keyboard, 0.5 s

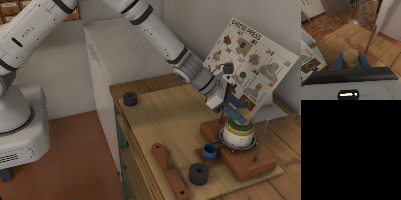R 278 532 660, 76 59 -26, -33 1 -94, 47. Camera 694, -1 58 81, 100 1 0

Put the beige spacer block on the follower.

> f6 z11
